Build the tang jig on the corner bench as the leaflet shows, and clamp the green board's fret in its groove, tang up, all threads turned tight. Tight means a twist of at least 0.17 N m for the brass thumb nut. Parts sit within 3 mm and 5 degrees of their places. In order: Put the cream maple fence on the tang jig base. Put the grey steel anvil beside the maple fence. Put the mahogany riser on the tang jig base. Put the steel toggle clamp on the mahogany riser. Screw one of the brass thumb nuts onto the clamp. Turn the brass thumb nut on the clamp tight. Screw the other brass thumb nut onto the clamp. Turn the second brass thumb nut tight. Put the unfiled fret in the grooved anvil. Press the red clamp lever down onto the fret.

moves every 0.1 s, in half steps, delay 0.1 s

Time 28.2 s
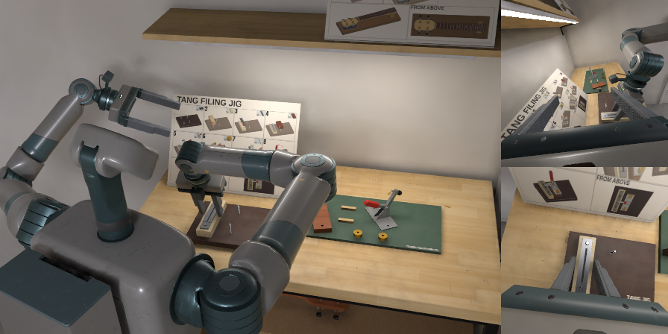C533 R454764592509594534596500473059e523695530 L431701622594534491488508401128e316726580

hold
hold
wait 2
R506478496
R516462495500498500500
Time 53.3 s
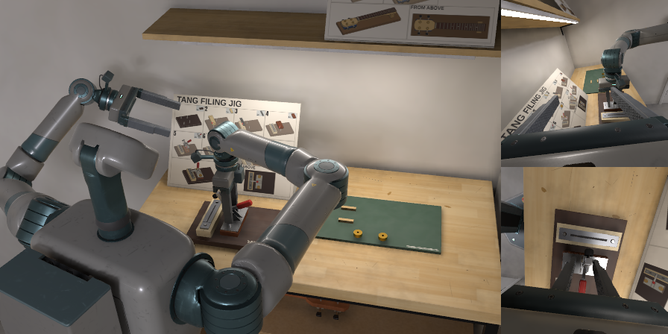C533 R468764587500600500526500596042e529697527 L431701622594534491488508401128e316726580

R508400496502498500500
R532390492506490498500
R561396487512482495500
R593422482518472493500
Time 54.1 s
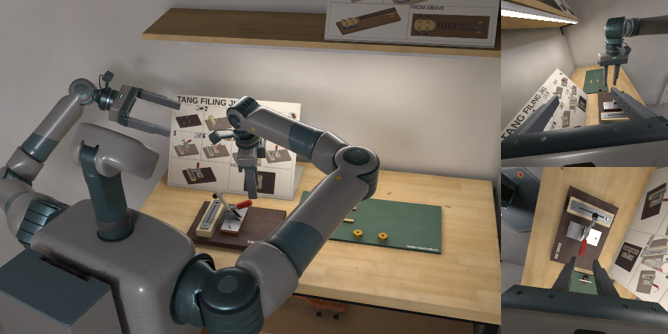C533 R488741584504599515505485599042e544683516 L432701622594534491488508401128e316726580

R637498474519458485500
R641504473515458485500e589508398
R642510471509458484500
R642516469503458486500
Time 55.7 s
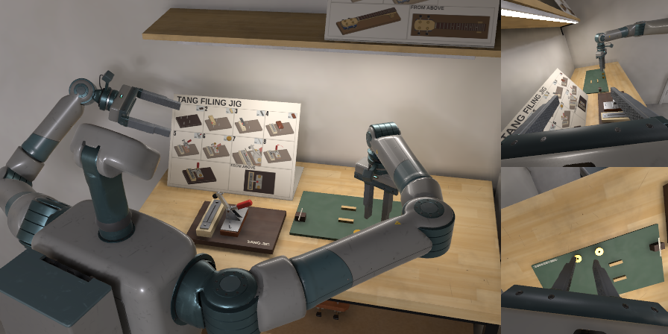C533 R570758565500600502425499567042e574692479 L432701622594534491488508401128e316726580

R526514491498496498500
hold
hold
R502500498500500500500
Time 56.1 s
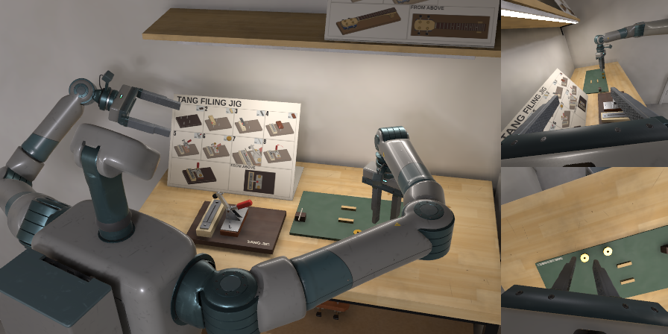C533 R574760564500600500424500565042e574694479 L431701622594534491488508401128e316726580

hold
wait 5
R498498498
hold
hold
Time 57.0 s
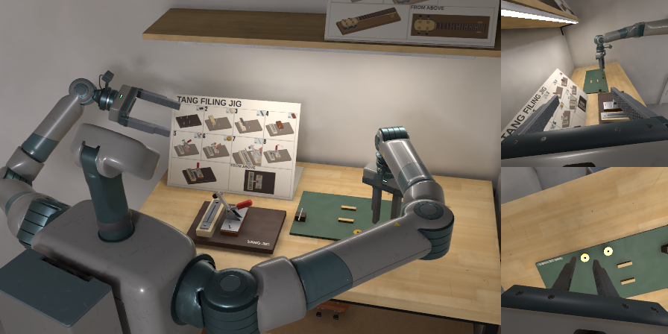C533 R574760564500600500424500565042e574694479 L431701622594534491488508401128e316726580

hold
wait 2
R500522498
R500544498
R498562498
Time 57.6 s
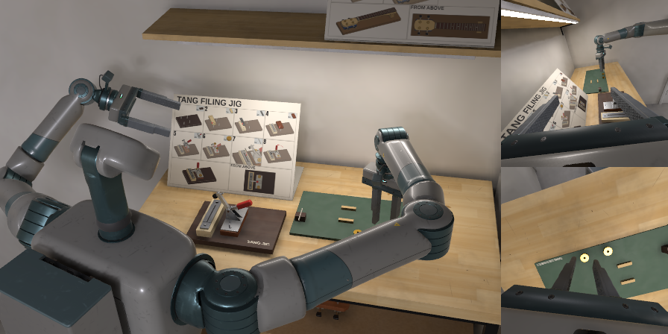C533 R574762564500600500424500565042e574694479 L431701622594534491488508401128e316726580

R498562498
R500548498
R500534498
R500518496
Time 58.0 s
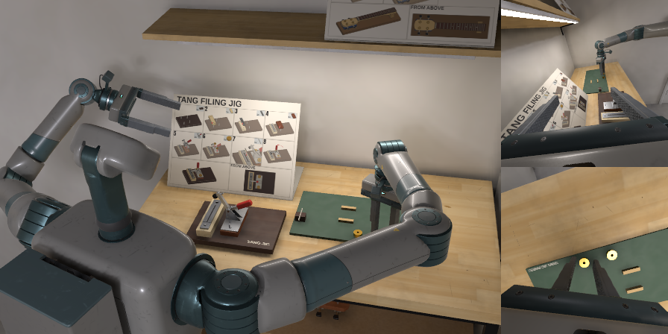C533 R574771565500600500424500565042e574699479 L431701622594534491488508401128e316726580

Re498498504
hold
hold
hold
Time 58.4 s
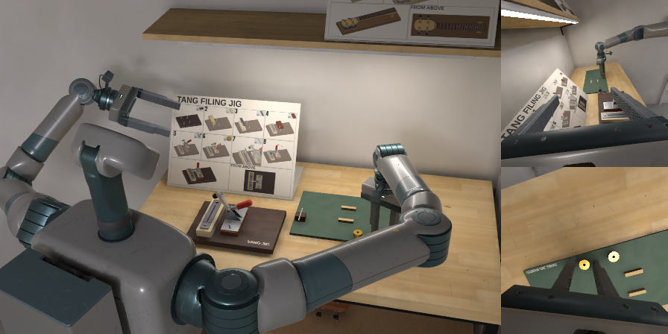C533 R574773564500600500424500565042e574699479 L431701622594534491488508401128e316726580

hold
R500498498500498500475
hold
hold
hold
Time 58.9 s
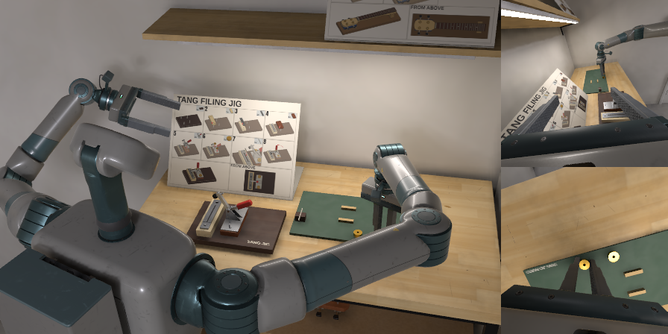C533 R574773564500600500423500564024e574699479 L431701622594534491488508401128e316726580

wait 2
R500476498
R496454496
R472432489500492500500
R443428477500482500500
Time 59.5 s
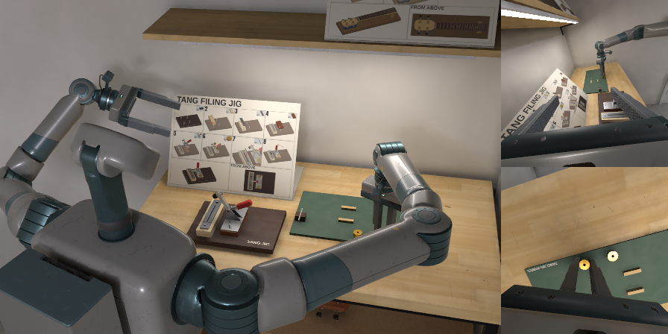C533 R574771564500600500423500564024e574698479 L432701622594534491488508401128e316726580

R410442466500472500500
R384460457500464500500
R370478452500458502500
R364484450500456502500
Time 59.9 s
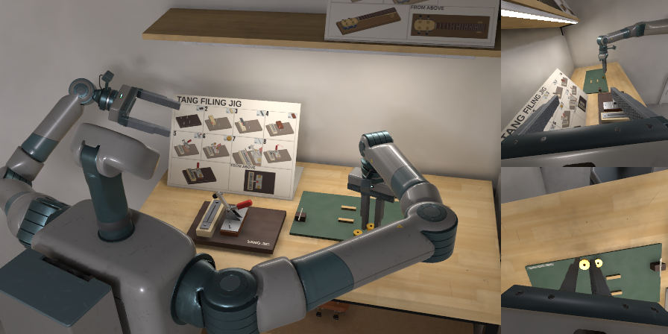C533 R562761561501600500416500554024e575693476 L431701621594534491488508401128e316726580

R360488449498454502500
R358488449498454502500
R358488451498454502500
R358488453498454502500e484492535
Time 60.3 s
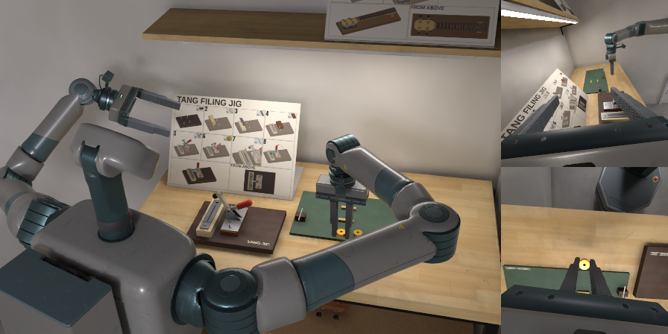C533 R540759553501600500405501531024e576692475 L431701622594534491488508401128e316726580

R358488457500454502500e478488545
R356488463500454502500
R353490475500452502500
R354490491498452502500
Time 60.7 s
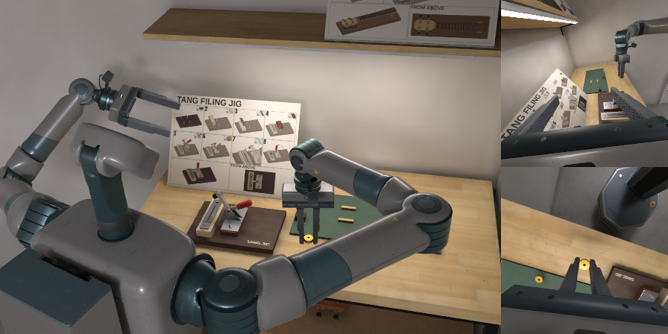C533 R518757546501600501400501507024e573691481 L431701621594534491488508401128e316726580

R363492522498454502500
R374494550500456502500
R384494577500460502500
R392492593502464500500
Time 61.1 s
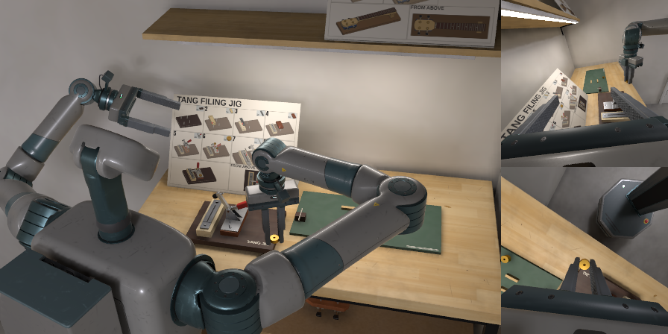C533 R496756549500600500402500481024e563690497 L431701622594534491488508401128e316726580

R395488599502466500500
R397486597502468500500e395490595
R406492590502472500500
R418502578502476500500
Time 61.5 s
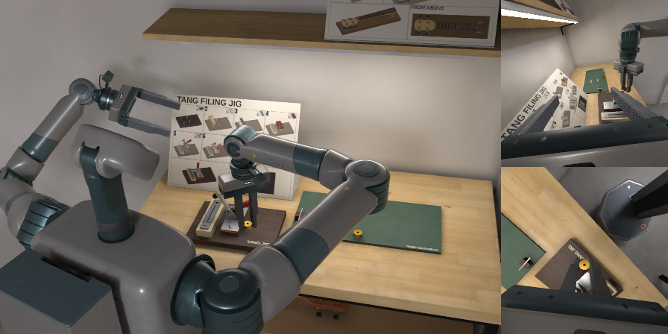C533 R479755564500600499408500462024e547689514 L431701622594534491488508401128e316726580

R443518555502482500500
R468528533
R489530514504494500500
R498524502
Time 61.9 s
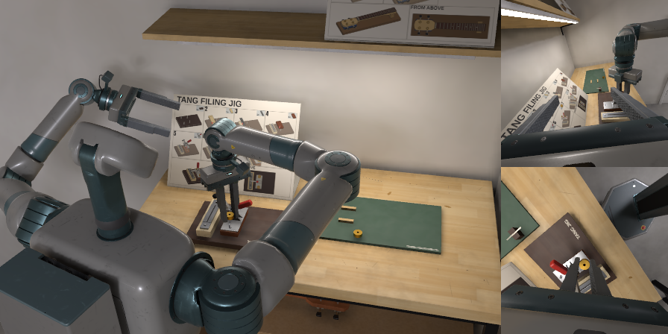C533 R468757575500600499413500452024e535690523 L431701622594534491488508401128e316725580

hold
R500504498
R500500498500500500500
hold
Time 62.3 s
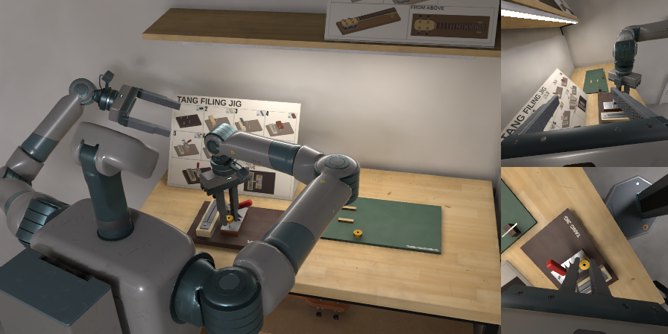C533 R467760575500600500413500451024e535692523 L431701622594534491488508401128e316725580

hold
hold
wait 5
R500502498
R500506498
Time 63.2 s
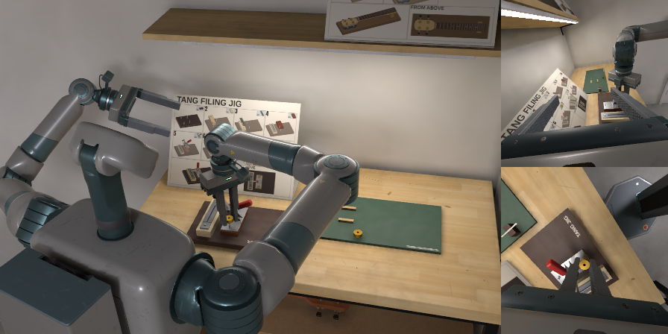C533 R467760575500600500413500451024e535692523 L431701622594534491488508401128e316725580

R500510498
R500512498
R500512498
R500514496
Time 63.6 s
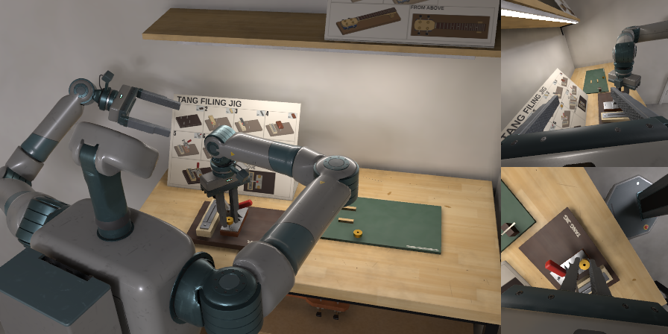C533 R467762576500600500413500451024e535693524 L431701622594534491488508401128e316725580

R500514496
R500512496
R500508498
hold
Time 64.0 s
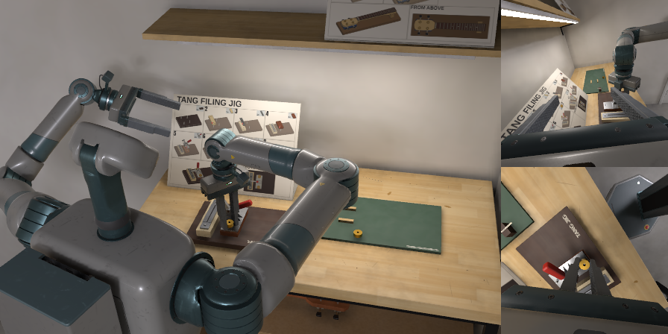C533 R467764575500600500413500451024e535694524 L431701622594534491488508401128e316725580

hold
hold
hold
R500500498500546500500
R500500498500592500500
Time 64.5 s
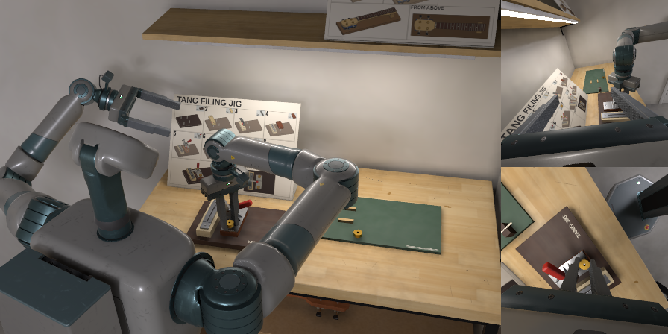C533 R467764575500600500413500451024e534695524 L431701622594534491488508401128e316725580

R500500498500628502500
R500500498500644502500
R500500498500648500500
R500500498500650500500
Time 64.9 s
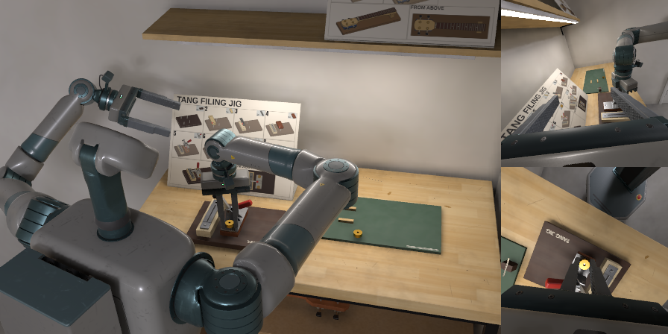C533 R467764575500600500400500505024e534695524 L431701622594534491488508401128e316725580

R500500498500650500500
R500500498502652500500
R500500498502652500500
R500500498502652500500
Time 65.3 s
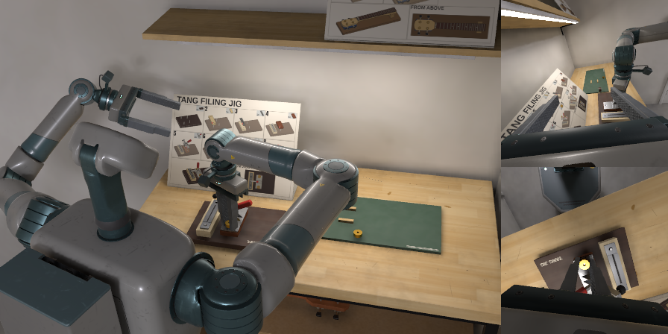C533 R467764575500600500436500577024e534695524 L431701622594534491488508401128e316725580

R500500498500650500500e500500500
R500500498500650500500
R500500498500650500500
R500500498500650500500
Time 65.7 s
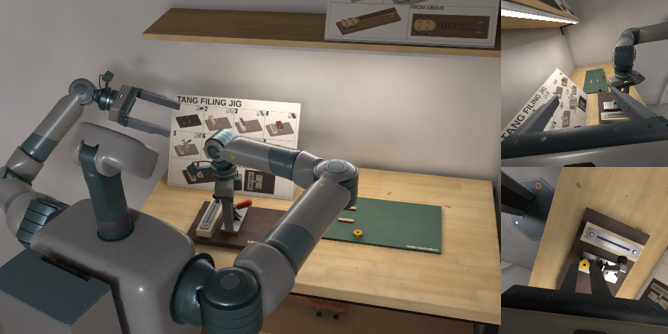C533 R467764575500600500513500599024e534695524 L431701622594534491488508401128e316726580

R500500498500652500500
R500500498500652500500
R500500498500650500500
R500500498500650500500
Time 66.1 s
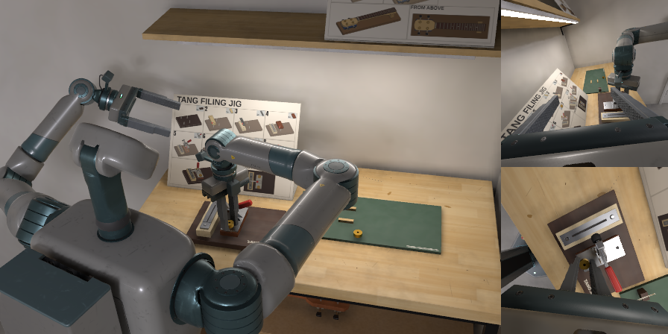C533 R467764576500600500582500557024e534695524 L431701622594534491488508401128e316726580

R500500496500650500500
R500500496500650500500
R500500496500650500500
R500500496500648500500
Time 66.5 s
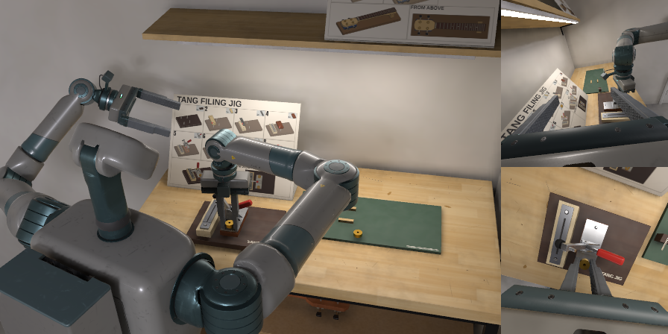C533 R467764576500600500598500478024e535696523 L431701622594534491488508401128e316726580

R500500498500650500500
R500500498500650500500
R500500498500650500500
R500500498500642500500
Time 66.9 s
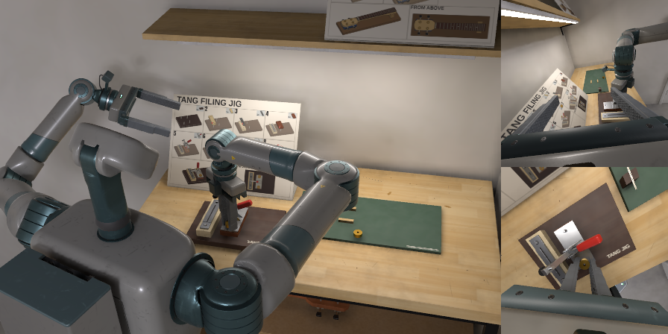C533 R467764576500600500550500413024e535696523 L431701622594534491488508401128e316726580

R500500498500602500500
R500500498500558500500
R500500498500524500500
hold
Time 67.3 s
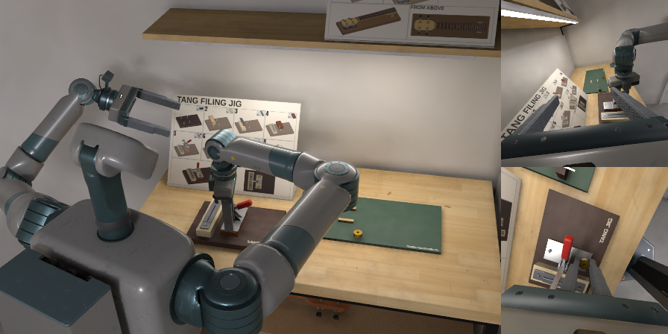C533 R467764575500600500489500401024e535697523 L431701622594534491488508401128e316726580

hold
hold
hold
R500500498500488500510
R500500498500472500507
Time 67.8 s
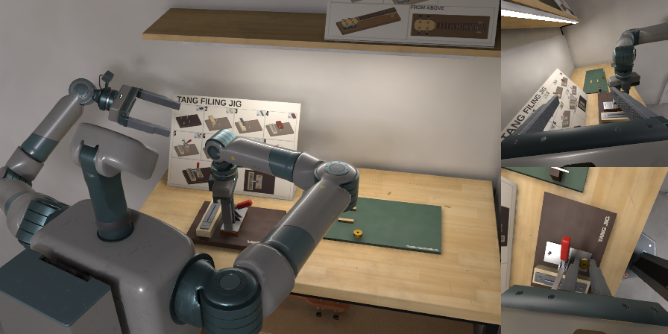C533 R467764575500600500485500401024e535697523 L431701622594534491488508401128e316726580

R500500498500436500500
R500498496500402500500
R500496496500378500500
R500496496500366500500
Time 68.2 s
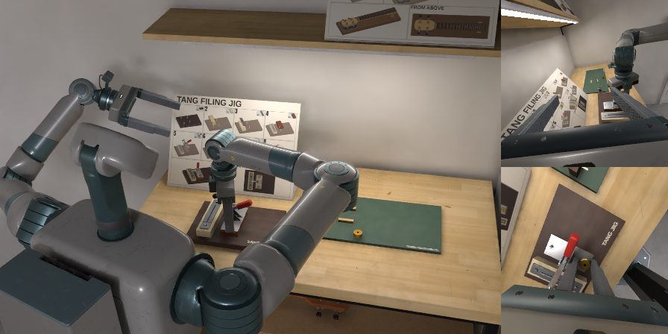C533 R467765576500600500513500401031e535697524 L431701622594534491488508401128e316726580

R500498498500362500500
R500498498500362500500
R500498498500362500500
R500498498500362500500
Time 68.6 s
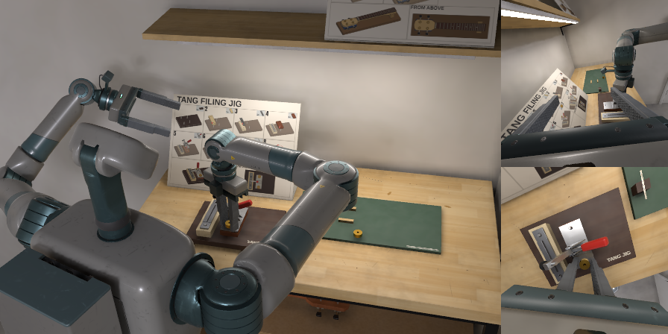C533 R467765576500600500577500436031e534696524 L431701622594534491488508401128e316726580

R500498496500360500500
R502498496500360500500
R502498496500360502500
R502498498500362502500
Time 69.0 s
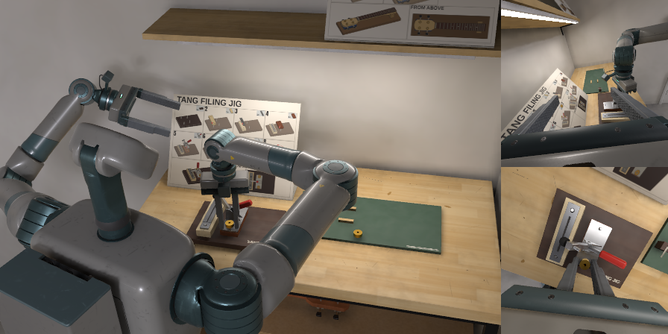C533 R467764575501600500600500508031e534696524 L431701622594534491488508401128e316726580

R500498498500362502500
R500498498502362500500
R500498498502360500500
R500498496500360500500
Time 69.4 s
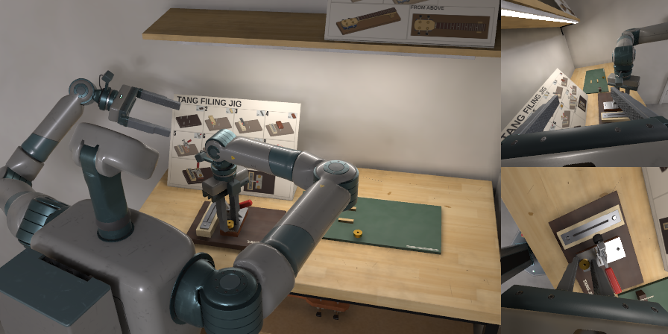C533 R467764576500600500566500575031e534696524 L431701622594534491488508401128e316726580

R500498496500360500500
R500498496500362500500
R500498498500362500500
R502498498500362500500
